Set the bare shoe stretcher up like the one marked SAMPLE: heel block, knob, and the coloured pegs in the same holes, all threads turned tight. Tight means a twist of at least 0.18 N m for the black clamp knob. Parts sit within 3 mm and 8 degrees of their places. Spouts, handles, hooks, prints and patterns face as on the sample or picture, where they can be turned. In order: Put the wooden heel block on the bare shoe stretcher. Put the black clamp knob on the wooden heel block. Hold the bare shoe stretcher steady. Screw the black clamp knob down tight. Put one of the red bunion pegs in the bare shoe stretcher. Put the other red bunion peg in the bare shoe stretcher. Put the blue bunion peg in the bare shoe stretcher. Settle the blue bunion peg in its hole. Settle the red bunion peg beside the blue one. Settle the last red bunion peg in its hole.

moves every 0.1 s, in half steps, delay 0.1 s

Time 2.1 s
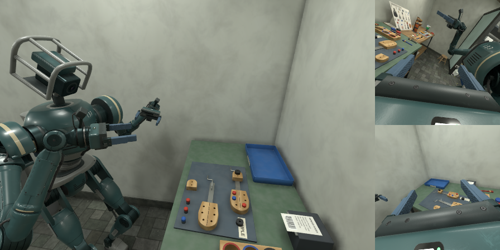C524 R454568394591507541541493409110e377624335 L442597488496507400404473502110e387642544

hold
R500494500 L500494500
R500482500e500482500 L500480500e500482500
R500464500e500464500 L500464500e500464500
R500452500e502452500 L500452500e502454502
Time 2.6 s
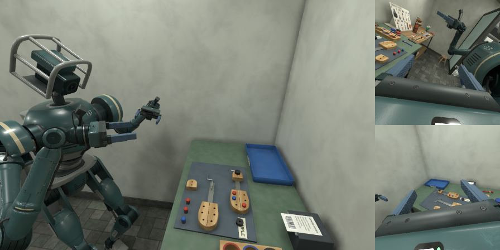C524 R455563394591507541541493409110e377620335 L442593488496507400404473502110e387638545

R500450500e504452500 L500450500e504454504
R500452500e504454500 L500452500e502456502
R500456500e500458500 L500458500e500458500
R500470500e492466501 L500470500e493462495
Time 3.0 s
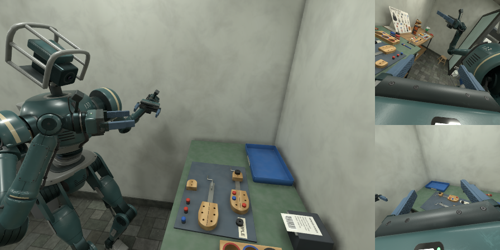C524 R454553394591507541541493409110e378610335 L442583488496507400404473502110e388628545

R500486500e490482501 Le491478493
hold
L500500500
hold
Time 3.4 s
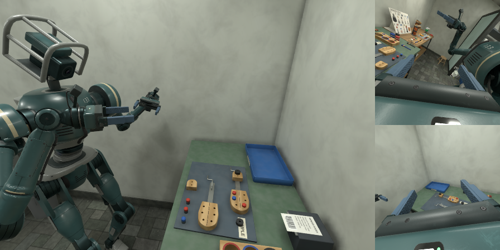C524 R454551394591507541541493409110e377608335 L442581488496507400404473502110e387626544

hold
B501500500
B507502500
B518505499
B531508499
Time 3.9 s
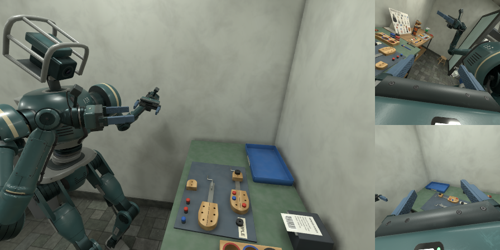C524 R456551393591507541541493409110e380607335 L443581488496507400404473502110e390626544

B542510499
B552513498
B558515498
B562516498
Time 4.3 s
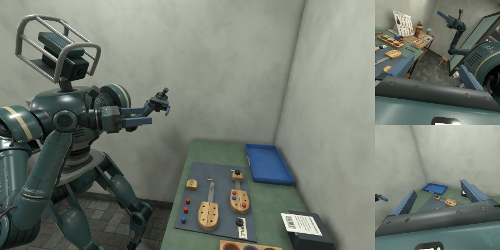C524 R475551388591507540541493409110e401607330 L463581483496507400404473502110e412626539

B562515498
B560515498
B554514498
B546512498
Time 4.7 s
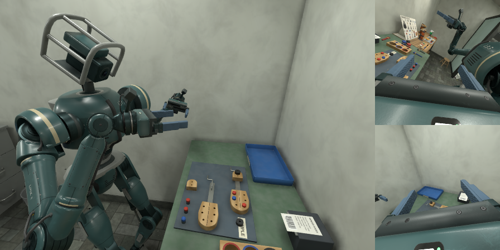C524 R501551382591507540540493409110e425607324 L490581476495507400404473503110e438626532

B536509499
B523505499
B511502500
hold
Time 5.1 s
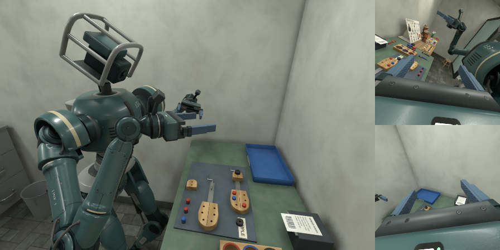C524 R515551378592507540540493409110e436607321 L504581473495507400404473503110e449626530

hold
hold
hold
hold
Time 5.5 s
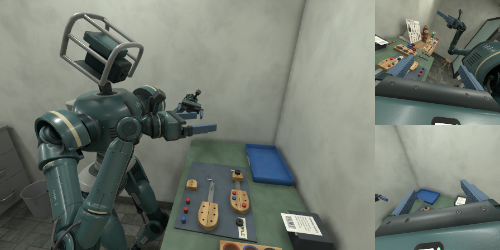C524 R514551378592507540540493409110e436607321 L503581473495507400404473503110e449626530

hold
R507514511500502504462
R515532527499506510500
R523552542498510518500
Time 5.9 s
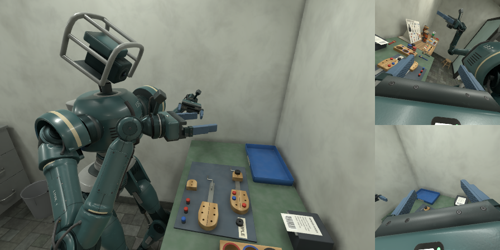C524 R515553380592509538539494408102e438608323 L503581472495507400404473503110e449626530

R526564552498512522500
R528578559497512526500
R527584564497514528500
R521586564497514528500
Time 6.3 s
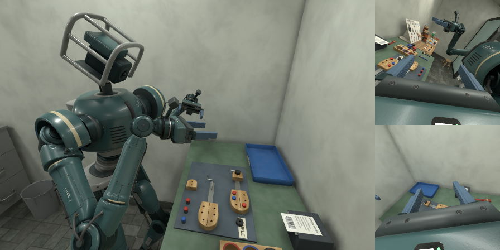C524 R521568391592525530532498405072e447610332 L503581472495507400404473503110e449626530

R515586565497514528500
R511588563497516530500
R507588564497516530500e536490540
R499590562497514530500e536468520
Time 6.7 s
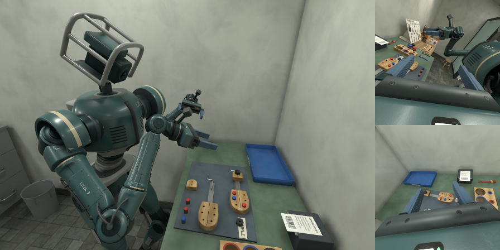C524 R524586405587545519521502402072e455611344 L503581472495507400404473503110e449626530

R494588557497516530500e538458514
R488588558499516530500e538456520
R482590558499516530500e539456528
R474592557497514530500e538460534
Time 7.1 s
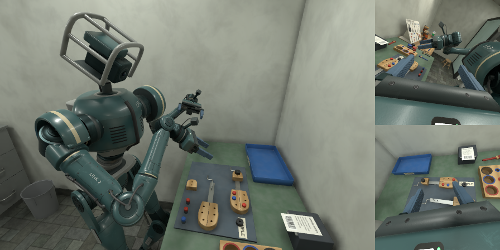C524 R522605417577563509508503400072e463602348 L503581472495507400404473503110e449626529

R470590556497514530500e536462540
R465588552497516532500e533464545
R461586550499516530500e527468547
R461586544499512526500e523470544
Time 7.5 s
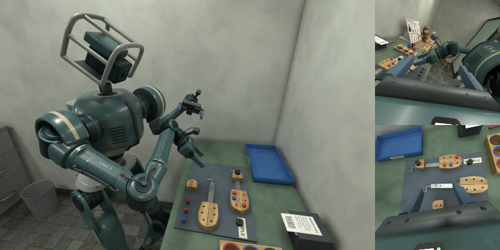C524 R516625429562579499496502400072e470595358 L504581472495507400404473503110e449626530

R467582534500510520500e510496537
R478572520499508514500
R487562511501504508500
R494552505500500504500
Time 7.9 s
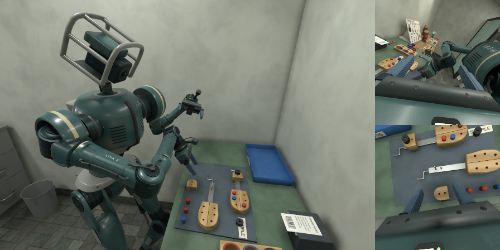C524 R510641435551586494489500401072e471596364 L504581473495507400404473503110e449626530

R498544502
R500536500
R500530500
R500516500
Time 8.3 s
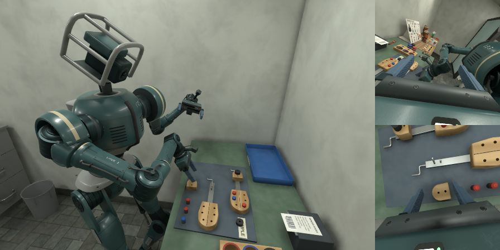C524 R509650436550587495490500401072e469600364 L503581472495507400404473503110e449626530

hold
hold
hold
hold
R496512498
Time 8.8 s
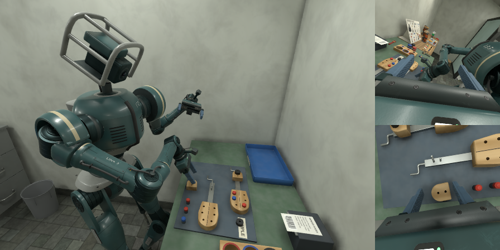C524 R509652436550587495490500401072e469600364 L503581472495507400404473503110e449626530

R492526497
R490532497
R492530499
R496528500
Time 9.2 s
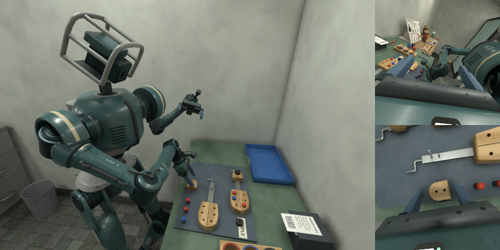C524 R508657435550587495490500401072e468602364 L503581472495507400404473503110e449626530

R498524500
R500522498
R500518498
R500512500
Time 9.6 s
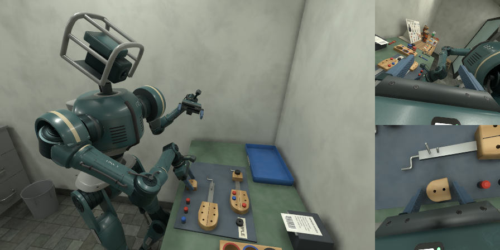C524 R507662435550587495490500401072e467605364 L503581472495507400404473503110e449626530

hold
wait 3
R500500500500500500460
R500500500500500500460
R500500500500500500460
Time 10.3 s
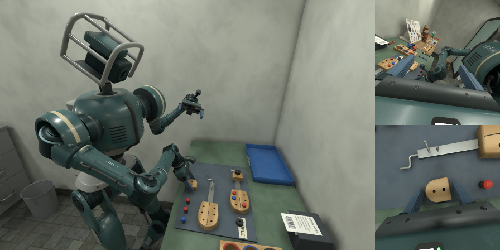C524 R507663435550587495490500401067e466605364 L503581472495507400404473503110e449626530

R500500500500500500460
R500500500500500500460
R500500500500500500490
R500490500500500500490
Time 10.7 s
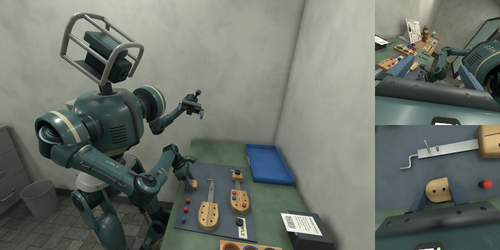C524 R507663435550587495490500401055e466605364 L503581472495507400404473503110e449626530

R500472500500500500490
R506448499
R512428499
R532424495500504500500
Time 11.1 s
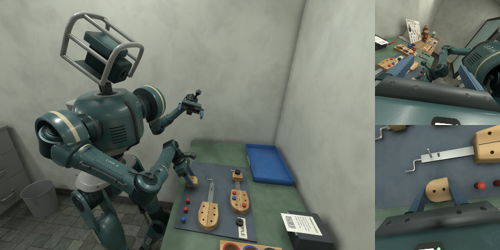C524 R509653435550587495490500401055e468601363 L503581472495507400404473503110e449626530

R559434492500508500500
R581456487500510500500
R589480486500510500500
R579502488500508500500
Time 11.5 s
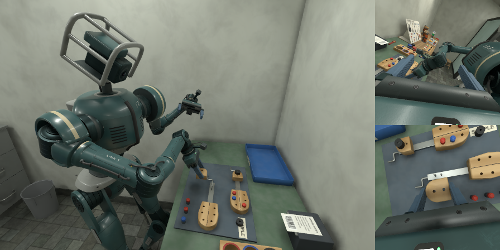C524 R524643433549587491483500401055e472595366 L504581472495507400404473503110e449626530

R557520490500506498500
R532526495500504498500
R512528499
R502520502
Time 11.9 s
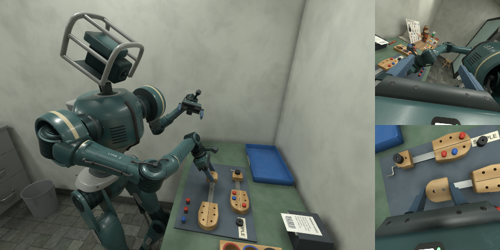C524 R532647431549587490480500402055e472595369 L504581472495507400404473503110e449626530

hold
hold
hold
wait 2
R500506498
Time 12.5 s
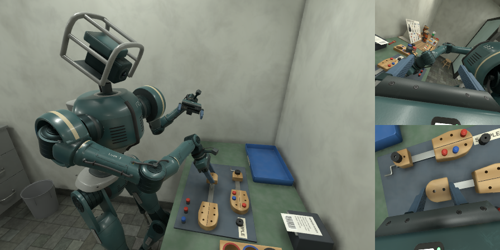C524 R532649431549587490480500402055e472596370 L504581472495507400404473503110e449626530

R502510496
R502512498
R500510500
R500510500
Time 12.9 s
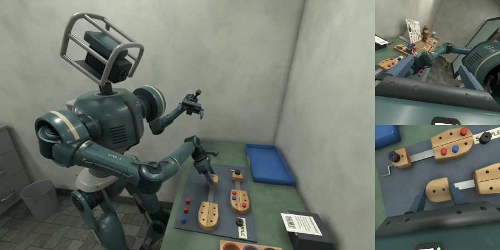C524 R532651431549587490480500402055e471597370 L504581472495507400404473503110e449626530

R500510500
R500512500
R500512500
R500508500
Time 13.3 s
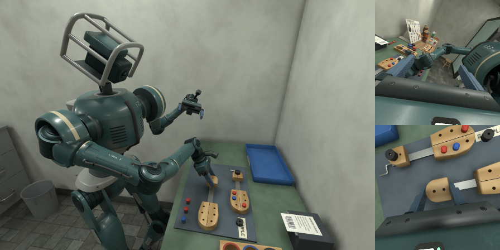C524 R532654431549587490480500402055e471598370 L503581472495507400404473503110e449626530

hold
hold
hold
R500512500
R500524500
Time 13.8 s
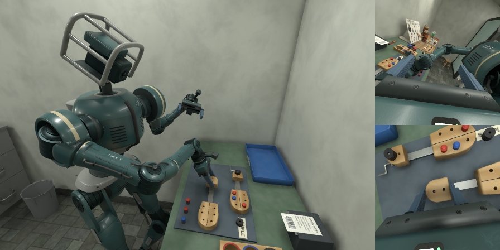C524 R532654431549587490480500402055e471599370 L503581472495507400404473503110e449626530

R500528500
R500524500
R500520500
R500514500
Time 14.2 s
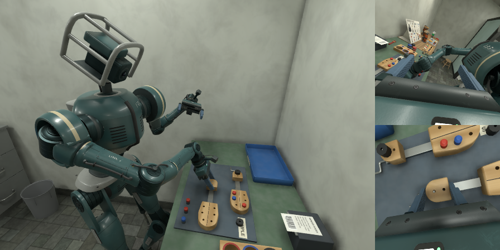C524 R532660431549587490480500402055e470601371 L503581472495507400404473503110e449626530

R500508500
hold
hold
R500504500500500500517 L514504484504498502460
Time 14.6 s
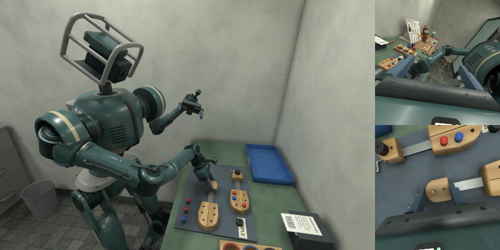C524 R532661431549586490480500402055e469601371 L503581472495507400404473503110e449626530

R500500500 L528506465508498503460
R500484498 L544508445514496502460
R500462496500498500500 L555512430517494504460
R498444484500494500500 L564514421519492504460
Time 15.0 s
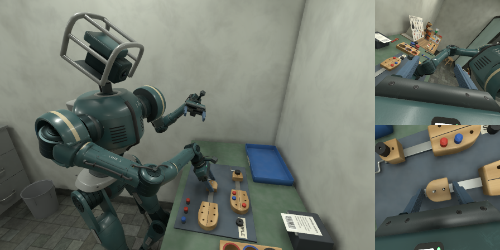C524 R532658431549586490481500402072e470600370 L512582462497515401404471499078e458622534

R495438468500490498500 L567516416521492506468
R490454441501482494500 L569516414523490506500
R487480419501476492460 L566516417523490506500e598408532
R487494417501474492460 L558516425521492504500
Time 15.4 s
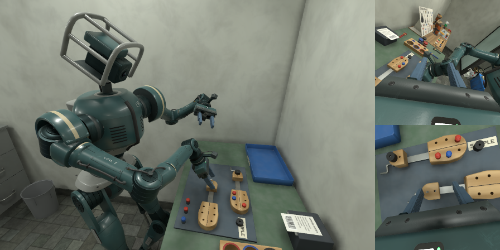C524 R530648419553585497493501400071e468596353 L526586443501531405406468489046e478607540

R486500429501478492460 L552516436519494504500
R489500437499480492460 L544514443517494504500e573380508
R490500449500484496460 L536514456514492502500e556396500
R492500461500488496460 L531512469510492503500e541452488
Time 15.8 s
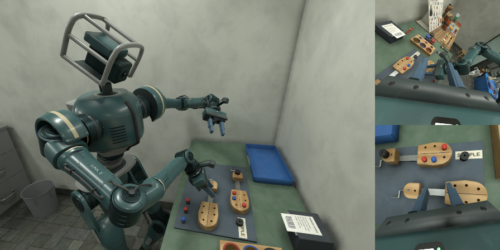C524 R528648406557582505507501400039e462595339 L534589432503542409408467482046e491589542

R492502467500490496465 L527510473508494503500
R494500466500490496500 L525510471510496503500
R494500464502490498500e476486464 L523512469510496503500e539546452
R493500450502484496500e465480451 L531518454515494504500e553552430
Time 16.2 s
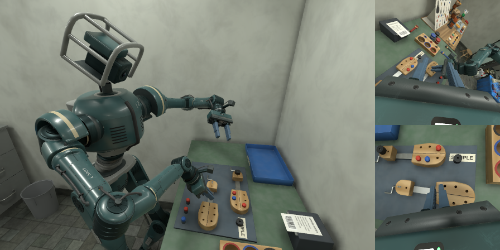C524 R526648398559580510516501401000e455592329 L540591425505549413409466475046e502589534

R488500429499478492500 L547528435523492506500
R486510427499478492500 L556536418531490507500
R488522447502484496500 L553540416533488507500
R493530473502490498500 L550546422535488508500
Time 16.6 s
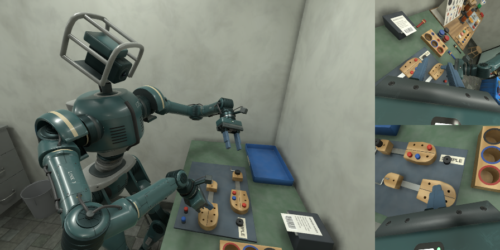C524 R524650386560578518529500404000e447590319 L550597411508563423412468465046e513595518

R499530490 L543550429535488508500
R500520496 L535552434535488508500
R500508500 L530556440535488508500
L523560449533488509500
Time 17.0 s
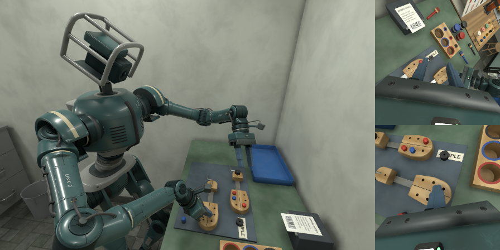C524 R523655383560577520532500405000e443592317 L559609395509583445419474448046e526593488

L515562456533486509500
L506564465533486509500
L499566470535488508500
L491568477535488508500
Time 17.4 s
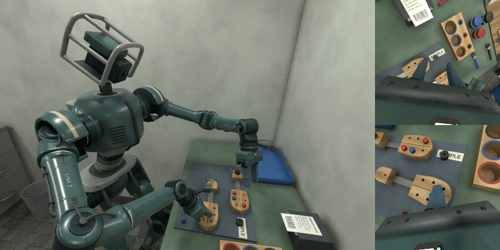C524 R523655383560577520532500405000e443592317 L561621387507594465425482437046e527591474

L486570481535488508500
L481574488531490509500
L475578495529490507500
L480578498523492506500
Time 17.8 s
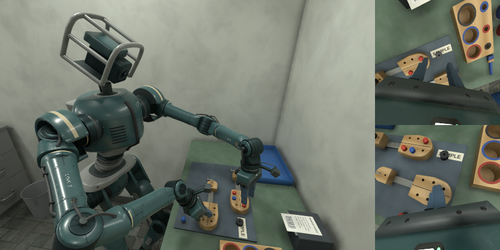C524 R523655383560577520532500405000e443592317 L558637383502599490431494428046e524590458

L488568499514496502500
L492560501506498501500
L496550500
L498542500500500500500
